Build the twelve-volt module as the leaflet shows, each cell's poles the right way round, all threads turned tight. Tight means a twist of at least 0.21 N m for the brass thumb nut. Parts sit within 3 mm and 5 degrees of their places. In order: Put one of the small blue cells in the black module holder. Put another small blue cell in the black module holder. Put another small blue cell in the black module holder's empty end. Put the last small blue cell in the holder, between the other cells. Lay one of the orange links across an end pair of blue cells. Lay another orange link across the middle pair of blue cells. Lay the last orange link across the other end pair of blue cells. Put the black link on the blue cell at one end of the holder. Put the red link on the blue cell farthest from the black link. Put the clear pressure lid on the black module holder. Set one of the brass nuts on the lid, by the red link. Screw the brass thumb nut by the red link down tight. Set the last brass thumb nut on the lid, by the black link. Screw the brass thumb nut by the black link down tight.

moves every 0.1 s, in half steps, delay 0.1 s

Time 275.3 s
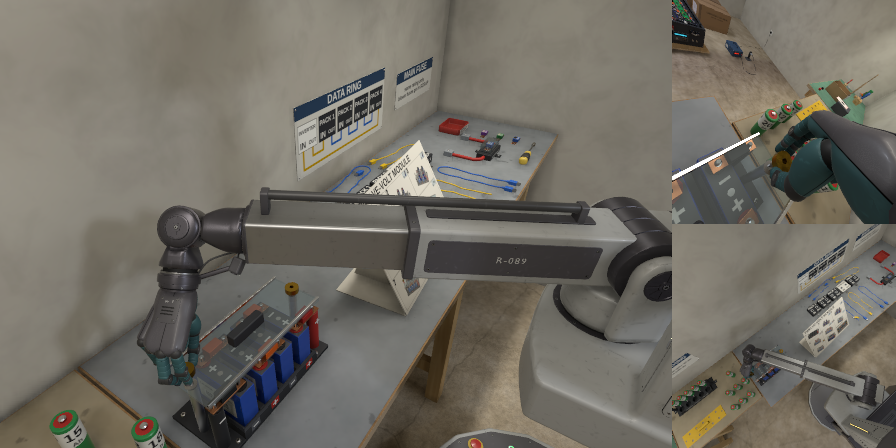C534 R439650369500600500483500402021t515531621i523565622m507568623r492529564l483531556e465601398

Rt501516495i499494499
Ri499493499
Rt501514496i499494499
Rt501513496i499494499
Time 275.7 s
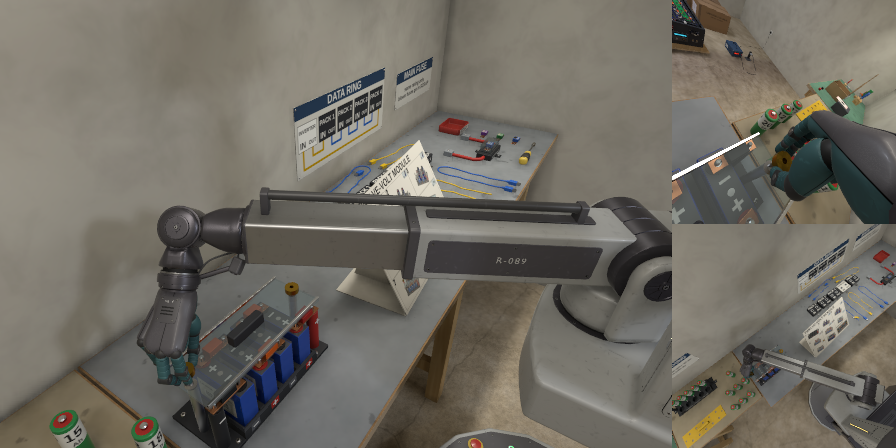C534 R439650369500600500482500402020t516531621i523565623m506568623r492529564l483531556e465601398

Rt501511497i500496499m500491497
R501498504t501509497i500497499m500493497
Rt500508498i500498500m500494498
Rt500507498
